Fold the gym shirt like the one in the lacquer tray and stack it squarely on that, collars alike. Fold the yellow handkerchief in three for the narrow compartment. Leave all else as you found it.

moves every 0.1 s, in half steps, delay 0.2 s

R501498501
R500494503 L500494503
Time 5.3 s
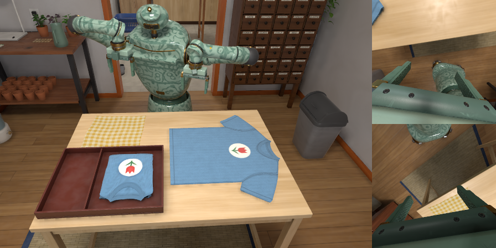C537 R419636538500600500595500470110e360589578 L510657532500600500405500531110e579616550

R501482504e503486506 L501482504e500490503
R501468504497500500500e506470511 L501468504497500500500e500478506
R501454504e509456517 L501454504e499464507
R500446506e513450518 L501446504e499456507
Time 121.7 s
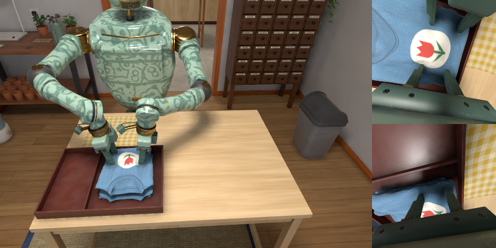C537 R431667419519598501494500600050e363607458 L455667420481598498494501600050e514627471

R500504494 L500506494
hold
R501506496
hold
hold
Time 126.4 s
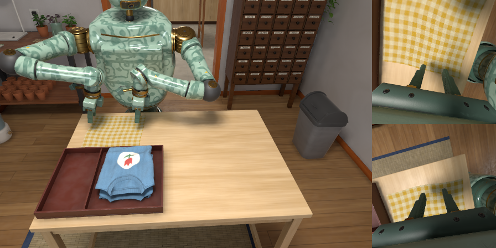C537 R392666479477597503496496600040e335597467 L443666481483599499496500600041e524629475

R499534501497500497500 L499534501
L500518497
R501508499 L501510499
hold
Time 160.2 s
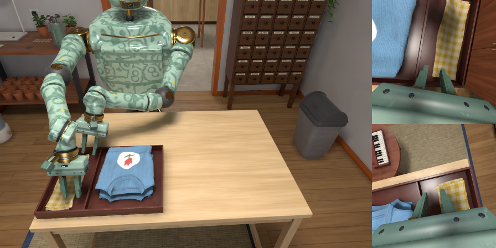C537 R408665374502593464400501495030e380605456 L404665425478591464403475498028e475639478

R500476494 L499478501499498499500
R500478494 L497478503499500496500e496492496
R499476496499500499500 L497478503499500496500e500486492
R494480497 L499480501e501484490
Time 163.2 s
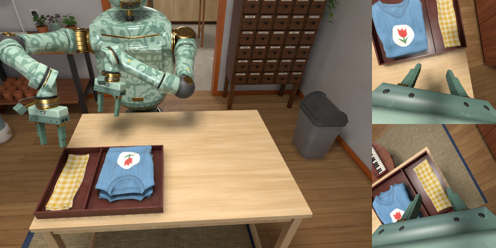C537 R388636405497596471404505526062e338580467 L424636451484594470408497539062e498618465

R459490574510526498500e442480552 L566490544507528490504
R462492577510526498500 L566492544507528490500e569440506
R463492579510526498503 L566492544507526490500e569436509
R462494577508526497500 L567494543508526491500e564450511
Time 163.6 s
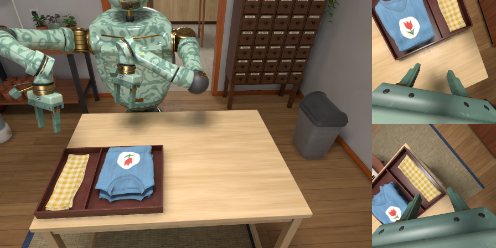C537 R379632421493597477411505545065e327577476 L438633461485596477418501557066e511613465

R462496577507528498500 L569496541508526491503e564456517
R465496577507526498500 L569496541508524491500e561458520
R466496578507526498500 L569496541507524490500e566456524
R468498577508526497500 L569498538507522493500e564454531
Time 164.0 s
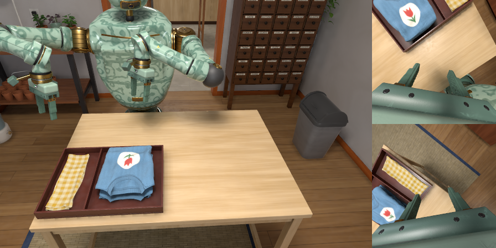C537 R371630438491598483421504561068e317576486 L452631470487598483431504572069e526607469

R472500570507524498503 L563498536507520493500e560462533
R477502556506518500500 L551500527506516494500e546472527
R484502537506512500500 L536502518504512496500e530470521
R492504517 L519504507e517472511
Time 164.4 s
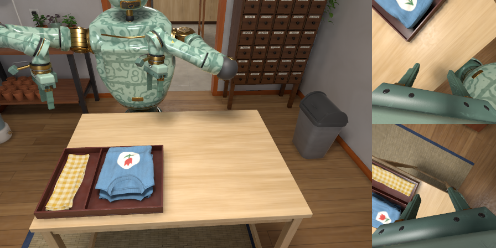C537 R364629455491599488433503574071e309579497 L466630479491599488443504582069e540602475

R497502503503502500500
R500502497
hold
hold
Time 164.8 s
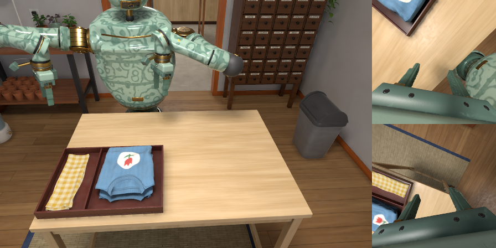C537 R362629460490599491437501578071e307580501 L471630482492599490448504585069e544601479

hold
hold
hold
hold
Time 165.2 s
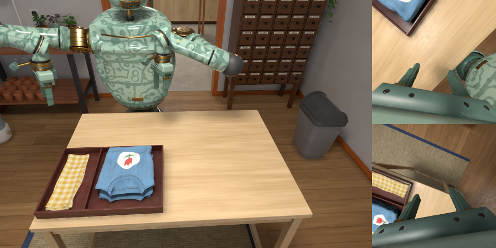C537 R362629460490599491438501578071e307580500 L471630482492599491448504585069e544601479

hold
hold
hold
hold
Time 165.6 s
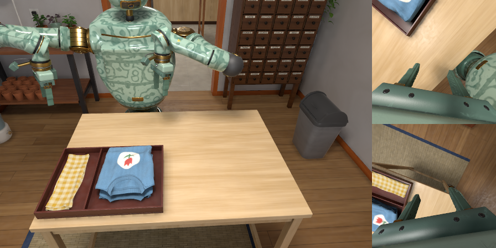C537 R362629460490599491438501578071e307580500 L471630482492599491448504585069e544601479

done
